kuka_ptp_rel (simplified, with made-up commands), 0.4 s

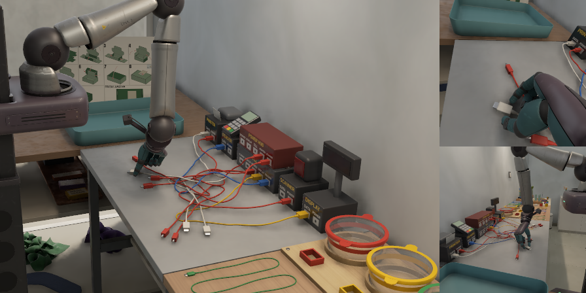R joints -2 71 -14 115 -84 -57 31, 333 85 18, -35 23 -91, 56 83 0, 15, tips 15 26 124, 15 68 125, 7 44 74, -10 40 66, -22 39 59. Torso joints 811. Base. Camera -230 -1652 799, 41 84 -36, 91 -42 4

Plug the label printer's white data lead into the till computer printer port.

PTP_REL {A1 0.05, A2 0.14, A3 0.03, A4 -0.03, A5 0.08, A6 0.00, A7 -0.15}
GRIP(8.2)
SET_thumb({thumb_x -0.6, thumb_y 5.0, thumb_z -0.1})
SET_index({index_x 0.3, index_y -4.3, index_z 0.2})
